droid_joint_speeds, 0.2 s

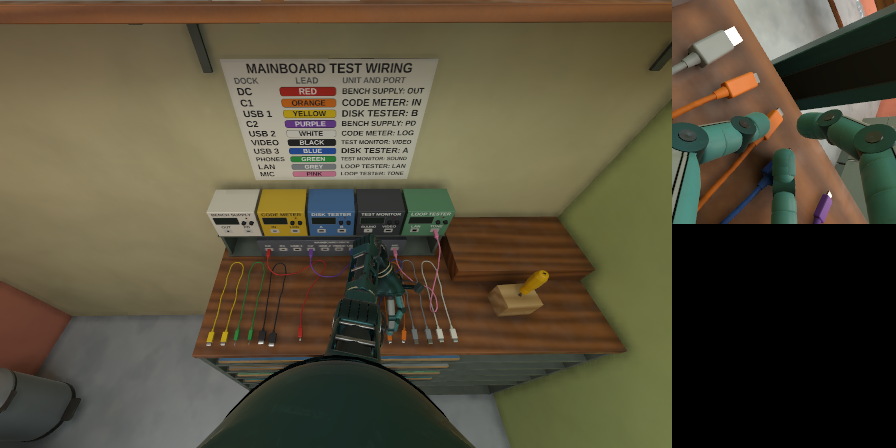R joints 11 33 45 -40 -99 -147, 370 -150 30, -81 -1 -59, -30 86 40, 25, tips 0 -21 152, 18 10 152, -18 10 153. Torso joints 766. Base. Head 0 50. Camera 107 0 807, 64 0 -77, 0 -100 0

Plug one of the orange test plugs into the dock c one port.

[-0.06, -0.06, 0.08, 0.02, -0.05, 0.04, 0.83, 0.000, 0.000, 0.000, 0.000, 0.000, 0.000, 0.000, 0.000, 0.000, 0.000, 0.000, 0.000, 0.00, 0.00, 0.00]
